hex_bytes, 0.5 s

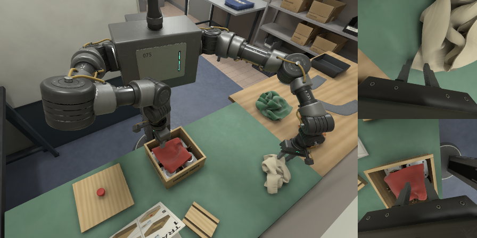R -60 654 411, 0 100 -1, -54 0 84, 35. L 556 782 411, -5 100 1, -98 -5 19, 33. Base. Camera 1639, 3 77 64, 100 -4 0

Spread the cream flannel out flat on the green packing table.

800800800800800800AD67FE7FF86B800800800B40800800800
